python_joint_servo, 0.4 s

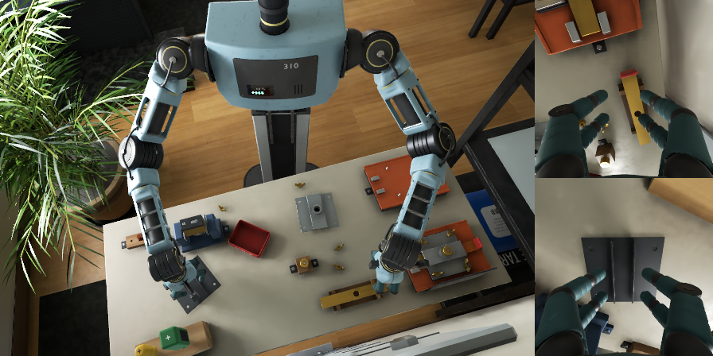R joints 41 33 -46 70 -130 86 -109, 527 -267 46, 1 -1 -100, 66 -75 1, 46, tips 19 -31 131, 19 31 131, -19 31 131, -19 -32 131. L joints 39 38 -41 84 -130 93 27, 520 283 97, 6 0 -100, 100 0 6, 41, tips 19 29 131, 19 -29 131, -19 -29 131, -19 29 131. Torso joints 829. Base. Camera 720 46 1138, -43 -7 -90, -1 100 -7
right.servo_j([0.723, 0.578, -0.810, 1.216, -2.271, 1.501, -1.908])
right.gripper.move(0.046)
right.move_thumb(0.019, -0.031, 0.131)
right.move_index(0.019, 0.031, 0.131)
right.move_middle(-0.019, 0.031, 0.131)
right.move_ring(-0.019, -0.032, 0.131)
left.servo_j([0.688, 0.667, -0.724, 1.459, -2.277, 1.618, 0.464])
left.gripper.move(0.041)
left.move_thumb(0.019, 0.029, 0.131)
left.move_index(0.019, -0.029, 0.131)
left.move_middle(-0.019, -0.029, 0.131)
left.move_ring(-0.019, 0.029, 0.131)
torso.move(0.829)
base.move(0.000, 0.000, 0.000)

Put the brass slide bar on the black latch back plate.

right.servo_j([0.711, 0.547, -0.830, 1.142, -2.285, 1.435, -1.930])
right.move_thumb(0.019, -0.030, 0.131)
left.gripper.move(0.042)
